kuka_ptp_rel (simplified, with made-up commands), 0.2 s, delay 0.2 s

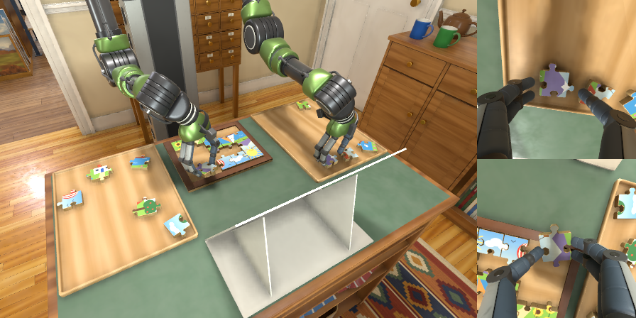R joints -6 10 97 40 -100 81, 547 -102 66, 26 4 -96, 33 -94 5, 41, tips 0 -28 145, 12 30 147, -12 29 147. L joints -2 35 54 -40 -95 -85, 655 274 37, 0 0 -100, -9 100 0, 67, tips 0 43 145, 12 -41 147, -12 -41 147. Torso joints 638. Base. Camera 1061 -284 585, -64 36 -68, 48 88 2

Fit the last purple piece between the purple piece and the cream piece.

R: PTP_REL {A1 -2.91, A2 -3.16, A3 4.38, A4 -10.02, A5 -1.22, A6 -19.93}
R: GRIP(26.1)
L: GRIP(66.0)
